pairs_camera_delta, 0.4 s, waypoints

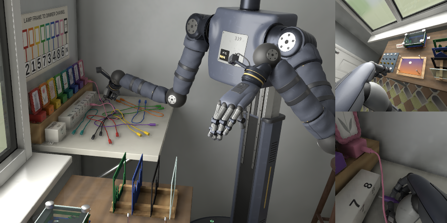R -338 -52 1961, -52 79 33, 11 -33 94, 2, tips 18 34 106, 18 57 108, 7 45 63, -10 43 56, -21 42 51. L 165 48 1030, -5 94 34, 79 -17 59, 96, tips 15 12 123, 21 -106 124, 4 -106 125, -13 -107 122, -28 -104 102. Base. Camera 646, 5 -94 -34

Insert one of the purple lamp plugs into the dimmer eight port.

R: position x=-2 y=+0 z=+0 rotation rx=-0.1 ry=-0.2 rz=+0.0 grip=-2 thumb thumb_x=+1 thumb_y=+4 thumb_z=-2 index index_x=+1 index_y=-4 index_z=-2 middle middle_x=+0 middle_y=-1 middle_z=+1 ring ring_x=+0 ring_y=+0 ring_z=+0 little little_x=+0 little_y=+0 little_z=+0 | L: position x=+0 y=+0 z=+0 | base forward=+0 left=+0 turn_left=+0.0
